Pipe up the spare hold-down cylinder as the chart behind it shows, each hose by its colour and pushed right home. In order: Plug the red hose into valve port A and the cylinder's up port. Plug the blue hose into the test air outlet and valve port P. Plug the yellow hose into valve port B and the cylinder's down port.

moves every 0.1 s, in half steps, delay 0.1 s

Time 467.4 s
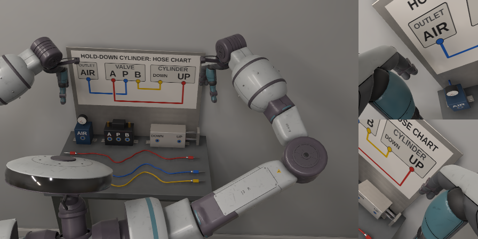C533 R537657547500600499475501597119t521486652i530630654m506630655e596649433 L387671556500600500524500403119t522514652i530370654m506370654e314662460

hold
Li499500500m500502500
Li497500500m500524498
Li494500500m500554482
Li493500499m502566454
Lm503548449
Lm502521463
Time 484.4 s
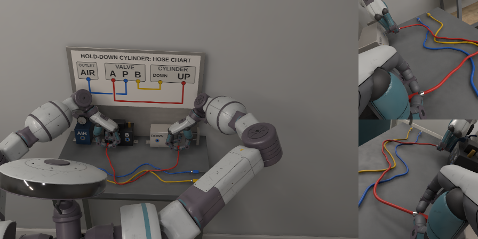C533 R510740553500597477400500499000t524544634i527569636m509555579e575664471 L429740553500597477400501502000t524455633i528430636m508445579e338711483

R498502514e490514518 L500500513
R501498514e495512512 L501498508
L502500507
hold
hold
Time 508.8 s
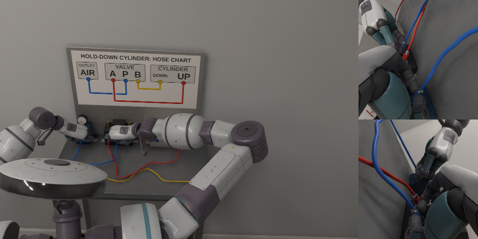C533 R439737564478576561404474499002t532540635i528571636m509555579e569669480 L397739565502580560400500502000t529457634i528430635m509444579e308738456

R498508493t500498499i500503499
R497510482t498495499i499507500m500499504
R497510479t495495498i499506500m500499508
R499510480t494498499i499504500m500498509
R497510479t495501500m500500508
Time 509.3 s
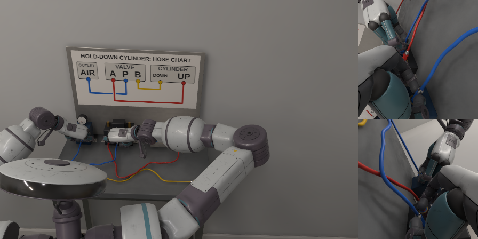C533 R438738559479577561403474499010t527536633i527578635m509554586e571673478 L397739565502580560400500502000t529457634i528430635m509444579e308738456

R497508482t497503500m500500506
R498506490t499502500
hold
Rm500500501
hold
R500504503
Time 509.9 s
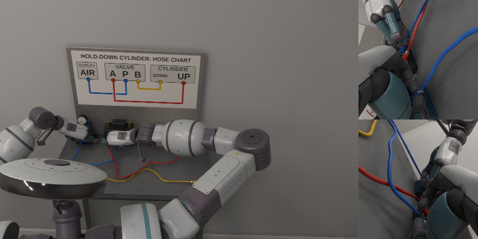C533 R438739556479577561403474499007t524538633i526578635m509554592e573675478 L397739565502580560400500502000t529457634i528430635m509444579e308738456

hold
Rt500503500i500496500
Rt500505500i500495500
Ri501495500
Rt500503500i501495500
Rt500503500i501495500
Ri500495500
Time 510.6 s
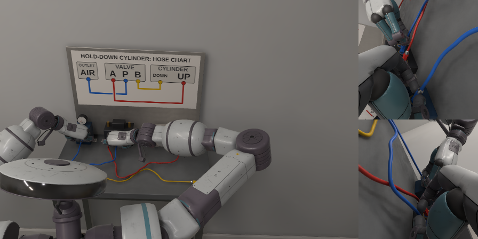C533 R438739556479577561403474499000t524543634i527571636m509554592e573675477 L397739565502580560400500502000t529457634i528430635m509444579e308738456

Rt499504500i500495500
Rt500505500i501495500
Rt500505499i501495499
Rt500501499i500498499
Rt501513493i502488493m500500498
Rt503523486i504479485m500500496
Rt505530480i507473479
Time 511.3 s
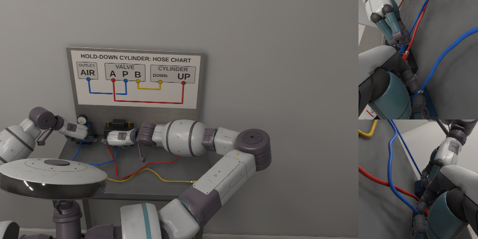C533 R438739556479577561403474499000t525546634i528565635m509554591e573675477 L397739565502580560400500502000t529457634i528430635m509444579e308738456

Rt504529481m500500496
R498502506i506475481m500500496
R499502510m500500496
R498502514m500500496
R500504518t504529481m500500496
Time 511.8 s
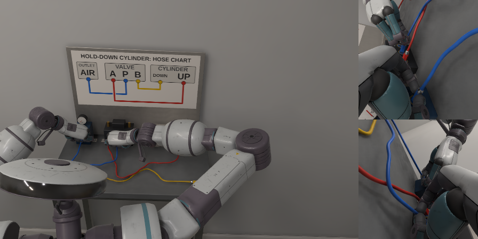C533 R438739557479577560404474499000t525547633i528564635m509554585e572675478 L397739565502580560400500502000t529457634i528430635m509444579e308738456

R501504520m500500496
R503504524
R502506528m500501498
R501506530m500501498
R501506530m500502498
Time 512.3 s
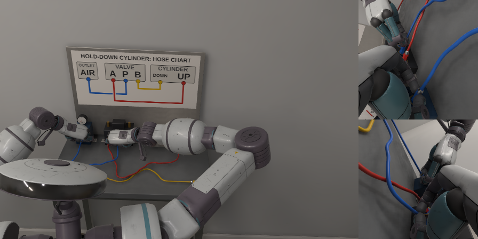C533 R439739559478577560404474499000t525547633i528564634m509555580e571673478 L397739565502580560400500502000t529457634i528430635m509444579e308739456

R501506535t504528482
R501506538
hold
Ri505476483
R501504535
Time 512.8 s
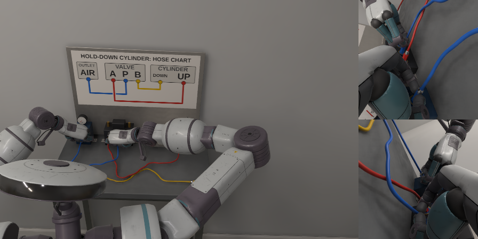C533 R439739559479577561404474499000t526547632i528563633m509556578e571673478 L397739565502580560400500502000t529457634i528430635m509444579e308739456

hold
R501504527t502525486i504479486m500499501 L497504513t500484492i503515492
R501500511t500511494i501494495m500499506 L500502506t500501500i500501500
R499500504t498494501i498511501m500499510 L503504500i497500500
R499500504t498488502i497517502m499501509 Li492498500
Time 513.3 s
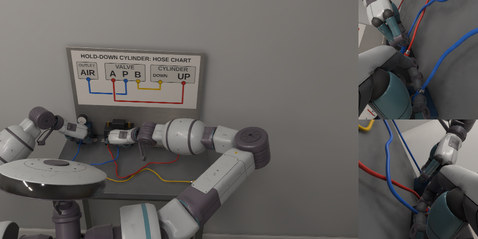C533 R439739559479576561404474500000t526547632i528564633m509555582e572674478 L397739565501580560400500501001t530458634i533430636m509444579e308738456

Rt498486502i497518502m499500508 L502502501t499500500
Ri498511501m500500503 Lt500501500i500499500
R504486490t500497500i500503500m500500502 L502488491t500504499i500495499m500500501
R512458471i500499500m500499502 L502460470t497508499i498490499m500501506
R527442447497504500500t500501500 L505440446498492496500t496507499m500500507
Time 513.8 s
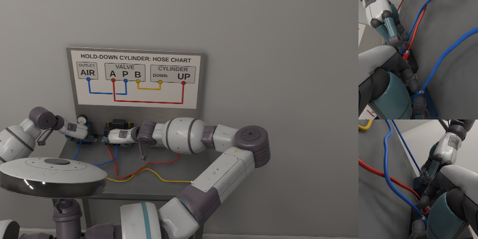C533 R439737558479577560404474499014t524534633i526583635m509555591e574671475 L397737564501580560400500502006t529462634i528425635m509444579e307737456

R549444428493514502500t500501500e561516436 L510442424494480492500t497503500i499495500m500500507e470478479
R570462428485528505500 L518464421488468490500t498499500i500499500m500500507
R591484441479540509500 L525484434485458487500m500501506
R603498451477548509500 L526498446482452484500m500501505
R607500455475550510500 L525500450482450481500
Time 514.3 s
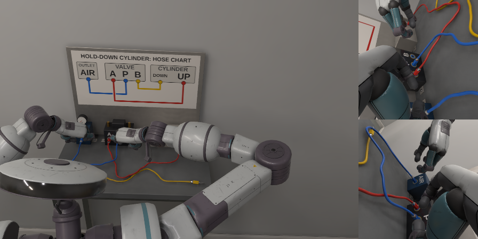C533 R457727540488583555408470525012t524535633i526582635m508554593e591680454 L401727545493585552404508474013t525465633i526418635m509445591e302735452

R607498455475550510500 L523500449483450483500
R607500453475550507500 L525500447483450483500
R607500453475550507500 L526500448483452483500
R609500454475550510500 L523500452482452484500
R610500455474550509500 L523500452482450484500
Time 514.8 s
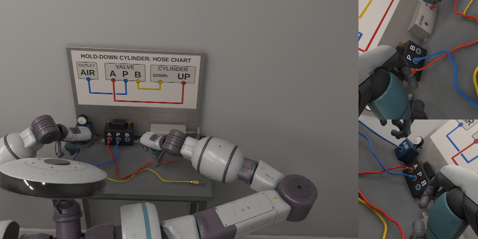C533 R486727526501593538433473569012t524535633i526582635m508554593e604697430 L407728530488594533428515432013t524465633i526418635m509445592e306737455

R610500455475550507500 L525500450482450484500
R609506457475550507500e515560431 L523504449482450484500
R609516457474550509500e511554430 L520512449483450486500e529496528
R605532458475548507500 L522518450483452486500e513472522
R597544462479544506500 L519522453483454486500e501454517
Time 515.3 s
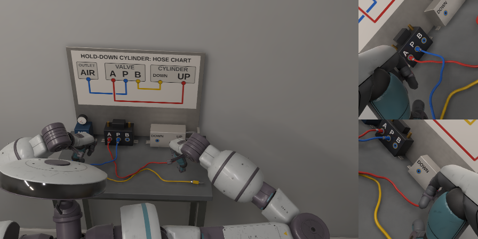C533 R515730513502599514473487595012t524535633i526582635m508554593e607714409 L413729515493599513469510405013t524465633i526418635m509445592e313735462

R583552466480536504500 L518528458485460487500e498458514
R568546474483530504500 L514528465488466490500e500466513
R546532484489520501500 L510520477490478494500e502476510
R521514494496510499500 L502508491494490498500e500488506
R504502498 Le499496502
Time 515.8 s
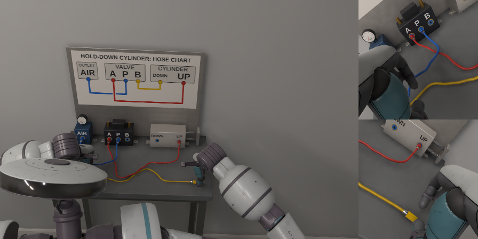C533 R532741505500600501500499600012t524535633i526582635m508554593e606723398 L417735506500600501500501400013t524465633i526418635m509445592e312728464

R500500500
hold
hold
hold
L501500498
hold
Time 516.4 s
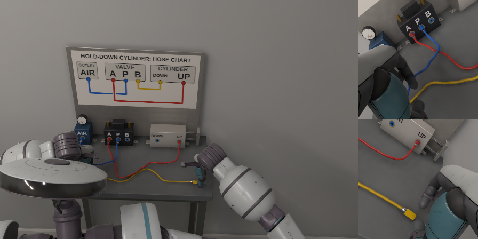C533 R533741505500600500501500600012t524535633i526582635m508554593e606723398 L417736506500600500500500400013t524465633i526418635m509445592e312728464

hold
hold
R490504505500506500500
R482510508500514500500
R478522510500516500500 L500500500
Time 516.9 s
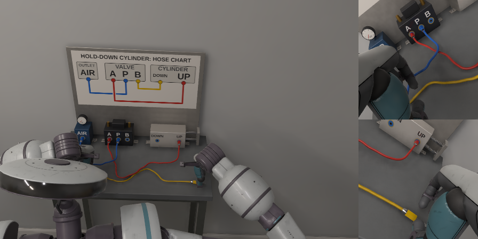C533 R531742506500600500506500600012t524535633i526582635m508554593e607721400 L417736505500600500500500400013t524465633i526418635m509445592e313728464

R482532508500514500500
R490532505
R497528500
hold
R500504500
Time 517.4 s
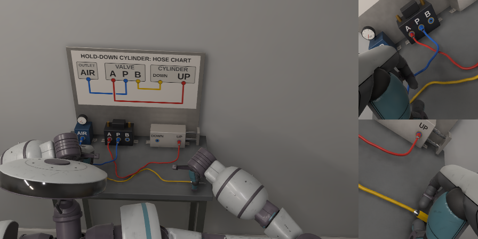C533 R528749507500600500512499599012t524535633i526581634m508554593e607719402 L417735505500600500500500400013t524465633i526418635m509445592e313728464

Rt500502499i500498500m500500499
Rt501507497i501494498m500500496
Rt501512495i502488495
Rt502520491i503481491m500500496
Rt503523489i504479489m500500496
Rm500500496
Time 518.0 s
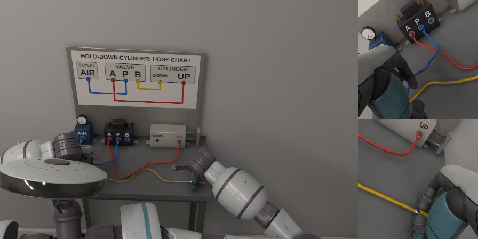C533 R528749507500600500512500599000t525544630i527573632m508554588e607719402 L417736505500600500500500400013t524465633i526418635m509445592e313728464

R503500500t503522489i504479489m500500496
R517500499t503523488i504477487m500500496 Le494490498
R534498500t503524487i504476486m500500496 Le489480498
R557496502t504524486i505476484m500500496 Le489474498
R572498502 Le489476498
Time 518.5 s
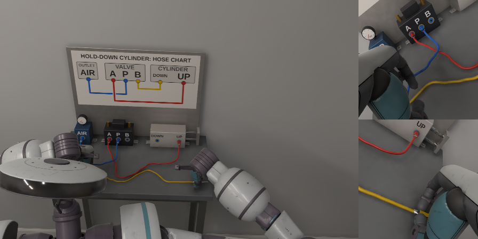C533 R533748507500600500512500599000t524546631i527573635m508554581e606723397 L417736505500600500500500400013t524465633i526418635m509445592e311724464

R582498500m500501498 Le489476498
R585500500 Le487476497
R581498501 Le490476496
R571500501 Le490476496
R557500502 Le490476496
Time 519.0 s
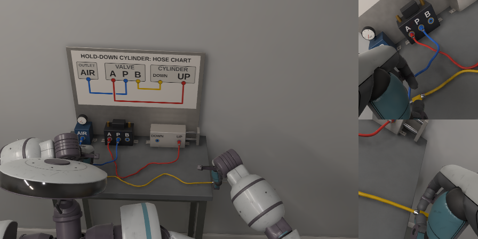C533 R555748507500600500511500599000t524546631i527573635m508555579e604731384 L417735505500600500500500400013t524465633i526418635m509445592e308718463

R540500500 Le491478498
R513500500
R492500501
hold
hold
